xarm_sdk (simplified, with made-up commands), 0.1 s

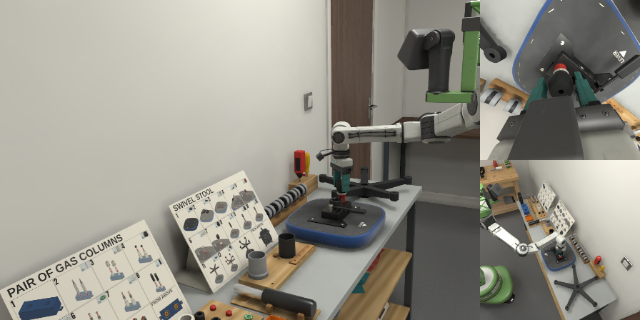R 853 -317 156, 0 0 -100, -75 66 0, 56. Base. Camera 291 1296 729, 52 -81 -25, -85 -53 -6
arm.set_servo_cartesian([852.5, -317.1, 155.9, -179.9, -0.1, -131.6])
arm.set_gripper_position(507)
base.move(0.0, 0.0, 0.0)

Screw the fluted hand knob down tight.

arm.set_servo_cartesian([852.8, -316.3, 155.6, -179.9, -0.1, -120.1])
base.move(0.0, 0.1, 0.0)
